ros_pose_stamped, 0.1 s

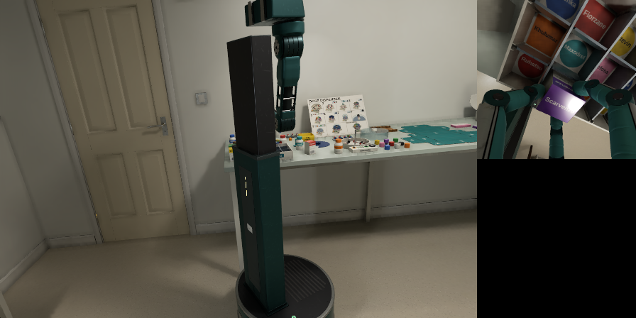R 96 357 929, 0 0 -100, 90 -43 0, 43, tips 0 -26 152, 29 17 152, -26 15 152. Base. Camera -687 -1013 1396, 41 86 -31, 89 -46 -9
pose: {position: {x: 0.0958, y: 0.3575, z: 0.9290}, orientation: {x: -0.847, y: -0.532, z: -0.002, w: 0.001}}
gripper: {position: 0.0435}
thumb: {thumb_x: 0.0000, thumb_y: -0.0262, thumb_z: 0.1516}
index: {index_x: 0.0292, index_y: 0.0168, index_z: 0.1521}
middle: {middle_x: -0.0262, middle_y: 0.0151, middle_z: 0.1520}
base: {forward: 0.0000, left: 0.0000, turn_left: 0.000}

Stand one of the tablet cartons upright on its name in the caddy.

pose: {position: {x: 0.0960, y: 0.3575, z: 0.9293}, orientation: {x: -0.847, y: -0.532, z: -0.002, w: 0.001}}
gripper: {position: 0.0289}
thumb: {thumb_x: 0.0000, thumb_y: -0.0189, thumb_z: 0.1487}
index: {index_x: 0.0152, index_y: 0.0098, index_z: 0.1471}
middle: {middle_x: -0.0132, middle_y: 0.0091, middle_z: 0.1469}
